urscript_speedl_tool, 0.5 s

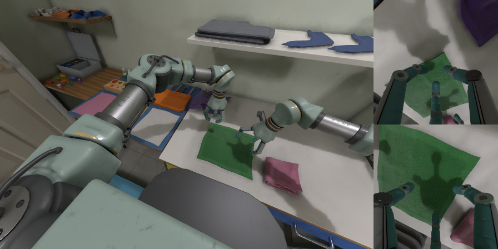R 296 507 333, -21 97 11, 81 24 -53, 85, tips 0 -57 147, 41 23 147, -41 24 147. L 147 488 482, 0 100 0, 41 0 91, 35, tips 0 26 147, 22 -13 147, -22 -13 147. Base. Head 22 48. Camera 1321, 0 75 67, 100 0 0

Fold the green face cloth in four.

speedl(in_tool([0.031, 0.001, -0.001, -0.09, 0.06, 0.46]), a=5) # right
rq_move(172) # right
set_thumb([0.000, 0.033, 0.000]) # right
set_index([-0.024, -0.014, 0.000]) # right
set_middle([0.025, -0.013, 0.000]) # right
speedl(in_tool([-0.005, 0.006, 0.016, 0.00, 0.00, 0.00]), a=5) # left
rq_move(192) # left
set_thumb([0.000, 0.000, 0.000]) # left
set_index([0.000, 0.000, 0.000]) # left
set_middle([0.000, 0.000, 0.000]) # left
set_base([0.000, 0.000, 0.000])
set_head([0.00, 0.00])
